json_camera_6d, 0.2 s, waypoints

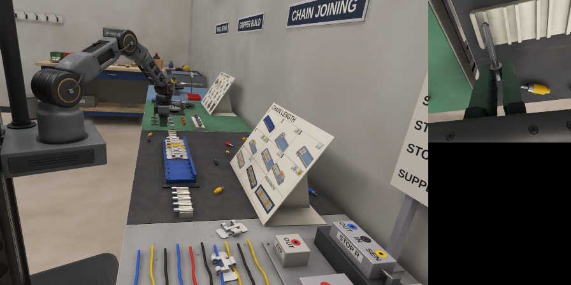R -264 -97 1428, -7 94 34, 19 34 -92, 10. Base. Camera 456, 8 -94 -33
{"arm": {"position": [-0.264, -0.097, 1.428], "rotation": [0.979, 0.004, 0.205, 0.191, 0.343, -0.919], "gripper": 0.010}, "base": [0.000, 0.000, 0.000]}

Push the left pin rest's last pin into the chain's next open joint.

{"arm": {"position": [-0.261, -0.088, 1.373], "rotation": [0.979, 0.007, 0.205, 0.190, 0.341, -0.920], "gripper": 0.000}, "base": [0.000, 0.000, 0.000]}
